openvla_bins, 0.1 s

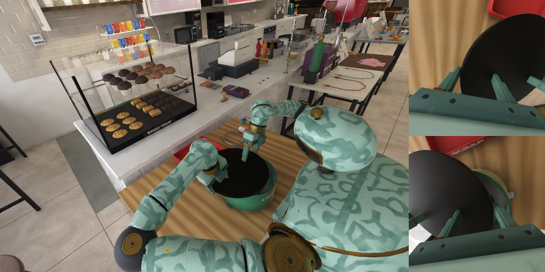R 200 88 825, -13 91 40, 71 -20 67, 71. L 56 182 719, 29 63 72, 66 -68 33, 71. Base. Camera 730, -8 -80 -59

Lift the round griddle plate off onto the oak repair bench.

114 132 125 128 128 128 157 113 132 125 128 128 128 158 128 128 128
